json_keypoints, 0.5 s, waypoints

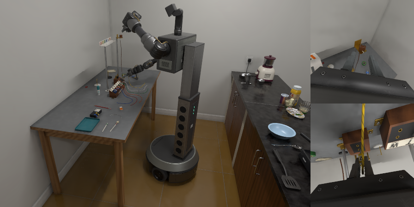R 724 -77 860, 79 35 -50, -40 92 0, 12. L 721 -108 1341, 82 -29 -50, -33 -94 0, 39. Base. Camera -813 1625 1689, 49 -75 -45, -83 -56 4
{"right": {"points": [629.1, -119.3, 919.9, 730.5, -92.0, 859.6, 717.6, -62.7, 859.8]}, "left": {"points": [622.4, -73.0, 1401.0, 710.7, -135.6, 1341.1, 730.4, -79.5, 1341.1]}, "base": [0.0, 0.0, 0.000]}

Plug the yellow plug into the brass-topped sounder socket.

{"right": {"points": [638.4, -122.4, 910.7, 737.4, -89.7, 850.5, 729.3, -71.4, 850.5]}, "left": {"points": [622.5, -72.8, 1400.9, 710.8, -135.3, 1341.0, 730.5, -79.2, 1341.0]}}
